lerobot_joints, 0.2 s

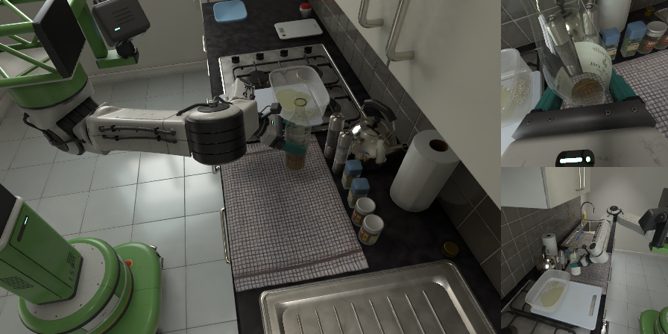R joints 35 103 -111 122 -151 80 113, 876 64 116, 86 -13 -50, -15 -99 1, 78. Torso joints 457. Camera 670 -588 796, 5 65 -76, 99 -15 -6
{"j1.pos": 34.9, "j2.pos": 103.4, "j3.pos": -111.1, "j4.pos": 121.6, "j5.pos": -150.7, "j6.pos": 80.2, "j7.pos": 112.7, "grip.pos": 83, "t1.pos": 456.5}

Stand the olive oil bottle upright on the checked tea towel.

{"j1.pos": 35.0, "j2.pos": 103.5, "j3.pos": -111.1, "j4.pos": 121.6, "j5.pos": -150.6, "j6.pos": 80.2, "j7.pos": 112.7, "grip.pos": 100, "t1.pos": 456.6}
